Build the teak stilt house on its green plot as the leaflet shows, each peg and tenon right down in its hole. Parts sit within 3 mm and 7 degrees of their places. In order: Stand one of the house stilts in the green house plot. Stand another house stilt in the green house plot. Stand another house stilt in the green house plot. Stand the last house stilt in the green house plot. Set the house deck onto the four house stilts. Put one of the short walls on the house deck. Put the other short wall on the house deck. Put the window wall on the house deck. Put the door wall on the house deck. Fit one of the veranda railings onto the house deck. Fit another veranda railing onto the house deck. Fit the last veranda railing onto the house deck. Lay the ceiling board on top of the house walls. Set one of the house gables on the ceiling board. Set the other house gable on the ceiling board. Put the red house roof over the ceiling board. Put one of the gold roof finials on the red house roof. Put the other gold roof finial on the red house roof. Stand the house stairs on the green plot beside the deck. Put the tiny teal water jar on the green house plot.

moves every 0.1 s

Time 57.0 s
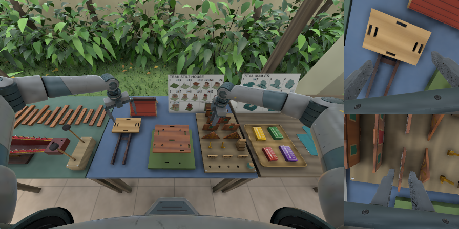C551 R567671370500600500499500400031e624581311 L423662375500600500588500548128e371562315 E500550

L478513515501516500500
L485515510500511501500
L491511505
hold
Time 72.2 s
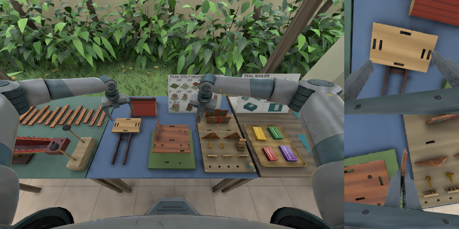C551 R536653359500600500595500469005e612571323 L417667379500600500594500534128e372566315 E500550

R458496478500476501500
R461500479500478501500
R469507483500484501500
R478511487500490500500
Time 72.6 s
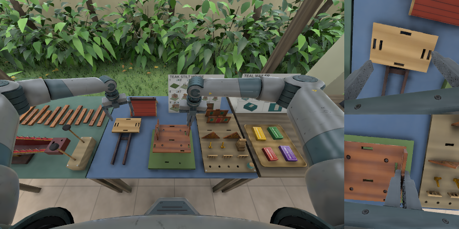C551 R523653353500600500600500495005e603571327 L417667379500600500594500534128e372566315 E500550

R488510492
hold
hold
hold
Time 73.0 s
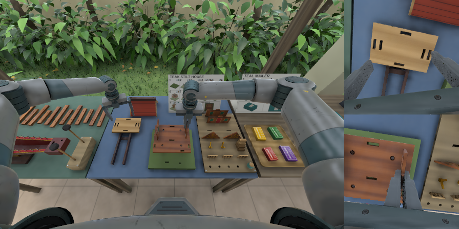C551 R520656351500600500600500499005e600573328 L417667379500600500594500534128e372566315 E500550

hold
hold
hold
R502499499
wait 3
R501503499
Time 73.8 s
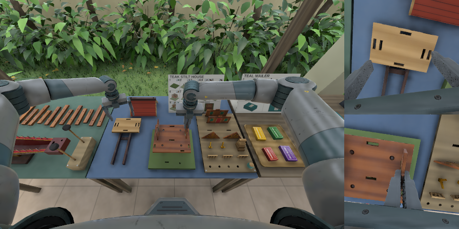C551 R520656351500600500600500499005e601573328 L417667379500600500594500534128e372566315 E500550

R501507499
R501510499501499500500
R501511499
R501510499
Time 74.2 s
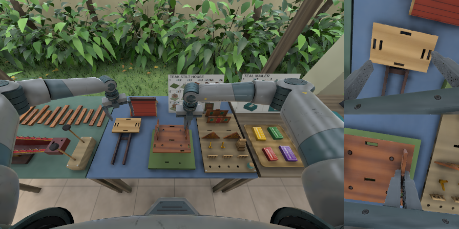C551 R520659351500600501600500499005e600575328 L417667379500600500594500534128e372566315 E500550

R501510499
R501507499
hold
hold
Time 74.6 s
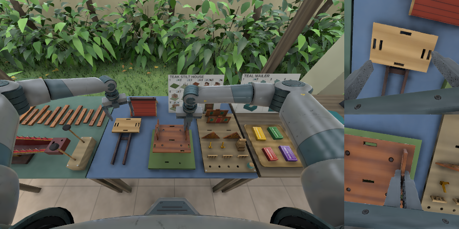C551 R520661351500600501600500500005e600576328 L417667379500600500594500534128e372566315 E500550

hold
hold
hold
hold
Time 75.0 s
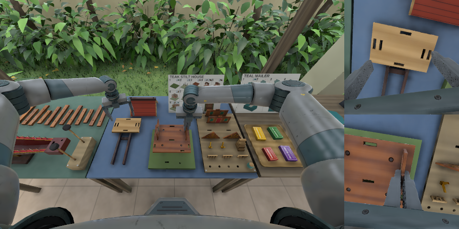C551 R520661351500600501600500500005e600576328 L417667380500600500594500534128e372566315 E500550

R501502499500500500521
hold
hold
hold
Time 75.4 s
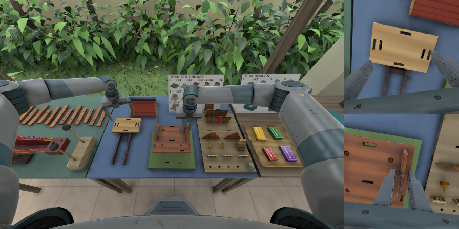C551 R520662351500600500600500500026e600576327 L417667379500600500594500534128e372566315 E500550

R500491498
R500478498
R502465500
R505459502
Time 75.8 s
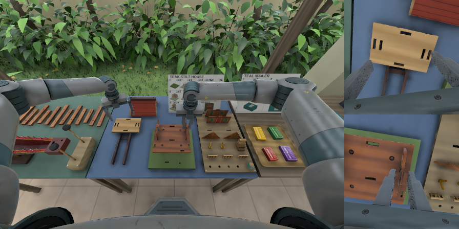C551 R520656351500600501600500500026e601573328 L417667379500600500594500534128e372566315 E500550

R511463507500504500500
R519475513500511500500
R527487520500517500500
R532497524500521500500
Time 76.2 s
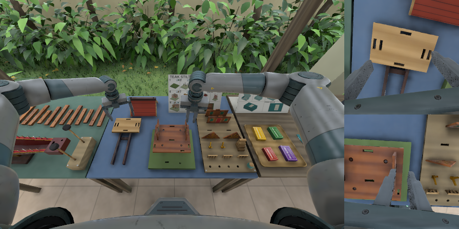C551 R527646356500600501599500487026e605568327 L417667379500600500594500534128e372566315 E500550

R535502527500523500500
R535506527500524500500
R535508526500525500500
R535509526500525500500
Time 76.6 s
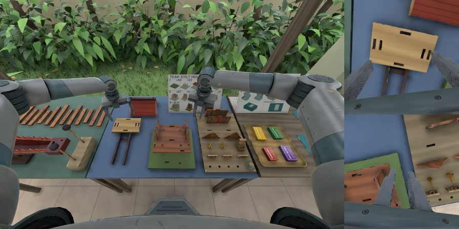C551 R538649366500600500591500459026e611568324 L417667379500600500594500534128e372566315 E500550

R535510526500524500500
R535510526500524500500
R534510526501524500503
R534510526501524500500
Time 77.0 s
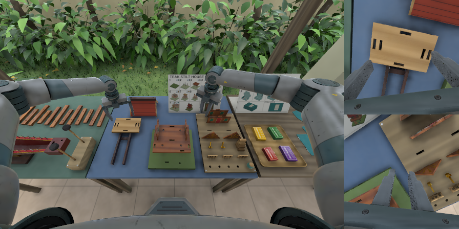C551 R550652375500600500576500435029e614570321 L417667379500600500594500534128e372566315 E500550

R534510526501524500500e504502497
R534510526501524500500
R535510526501524500500
R534510526501524500500 L500499499
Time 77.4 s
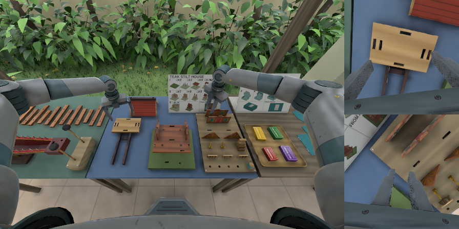C551 R561656384500600500555500416029e616571320 L417667379500600500594500534128e372566315 E500550

R534511526500524500503
R534512526500524500500
R533513526500524500500
R533514525501524499500
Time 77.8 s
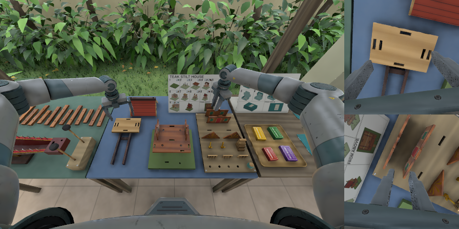C551 R572660392499600499532500405032e615573320 L416667379500600500594500534128e371566315 E500550

R531516524501524499500
R530519522501524499500
R525521518501519500500
R518522513501513500500
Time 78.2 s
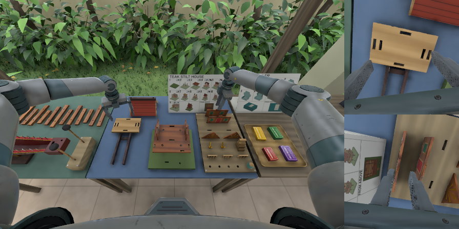C551 R582667401500600500503500400032e610577322 L416667379500600500594500534128e371566315 E500550

R511518507
R505510503
hold
hold
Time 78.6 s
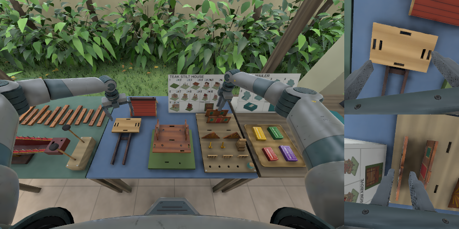C551 R584671402500600500500500400032e608580323 L416667379500600500594500534128e371566315 E500550

hold
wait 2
R500506499
R500514499
R500522499
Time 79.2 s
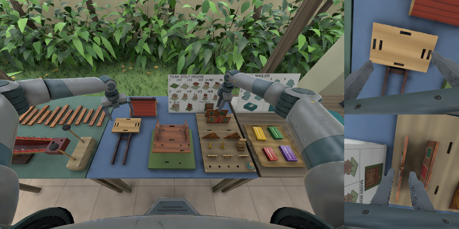C551 R584673402500600500500500400032e607581323 L416667379500600500594500534128e371566315 E500550

R500525499500500499500
R500522499
R500518499
R500510499
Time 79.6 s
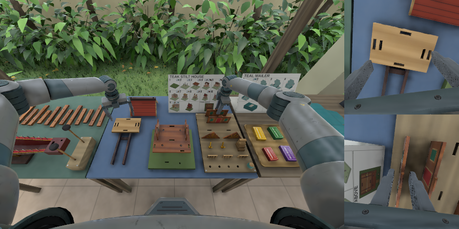C551 R584680402500600500500500400032e603585323 L416667379500600500594500534128e371566315 E500550

hold
R500501498
R501500498500500500468
hold
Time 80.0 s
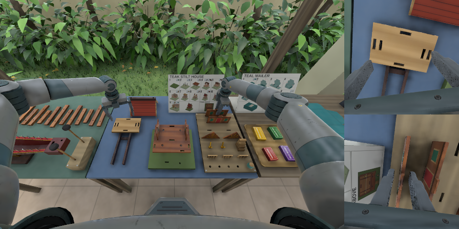C551 R584683403501600500500500400032e602586323 L416667379500600500594500534128e371566315 E500550

hold
hold
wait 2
R500488499
R499477498
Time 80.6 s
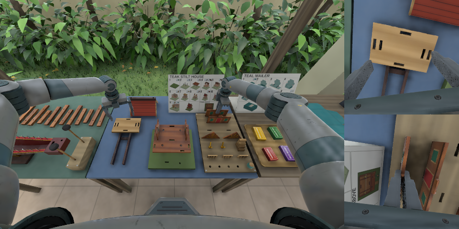C551 R584682402501600500500500400005e602586323 L416667379500600500594500534128e371566315 E500550

R494462496
R487455493500499500500
R473453487
R458458481500498501500
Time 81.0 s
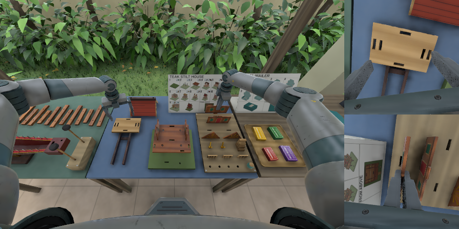C551 R581669401501600501500501400005e608579323 L416667379500600500594500534128e371566315 E500550

R446467476500498501500
R439476474499497501500
R436484473
R435489472499497500500
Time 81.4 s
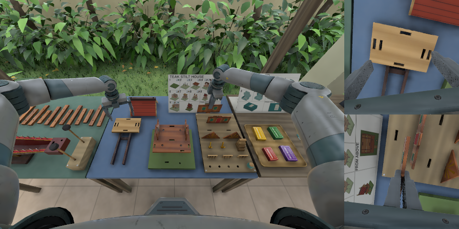C551 R564660394500600501503501400005e608574324 L416667379500600500594500534128e371566315 E500550

R435492472
R435492471500498501500
R434492472500498501500
R435492472500497501500
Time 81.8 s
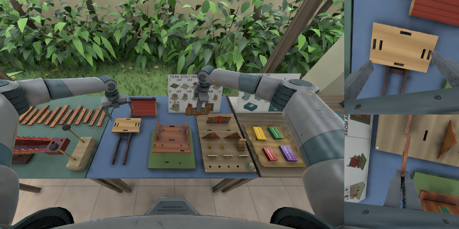C551 R542658385500600500505500400005e601575327 L416667379500600500594500534128e372566315 E500550

R435492472
R436493472500498500500
R442494473500498500500
R451496475
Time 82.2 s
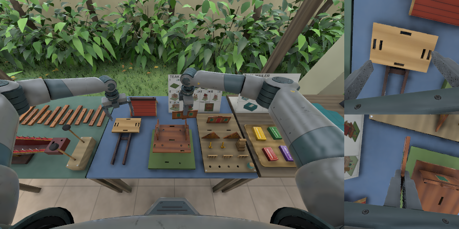C551 R517655375501600500508500400005e590575332 L417667379500600500594500534128e372566315 E500550

R459498476
R465500476
R471501477e480502504
R477501480
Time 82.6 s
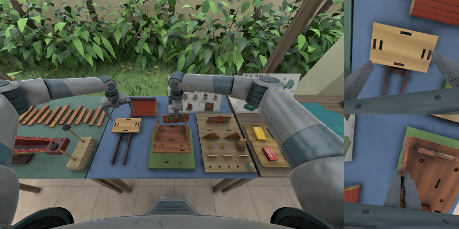C551 R504655368501600500509500400005e582576334 L417667379500600500594500534128e372566315 E500550

R485500486
hold
hold
hold
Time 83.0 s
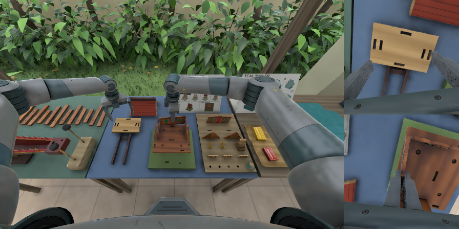C551 R500656365500600500509500400005e579576334 L417667379500600500594500534128e372566315 E500550

hold
R499500499500501501500
R498501499500502501500
R498501498500504501500
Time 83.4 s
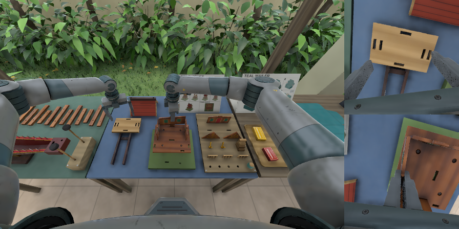C551 R500656365500600500508500400005e579577334 L417667379500600500594500534128e372566315 E500550

R499501497500506500500
R500500497500507500500
R501500497500506500500
R501500498500504500500
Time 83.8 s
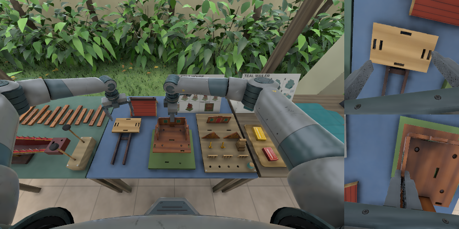C551 R499657364500600500501500400005e579577334 L417667379500600500594500534128e372566315 E500550

R502502498
R502505499500501500500
R501508499
R501509499
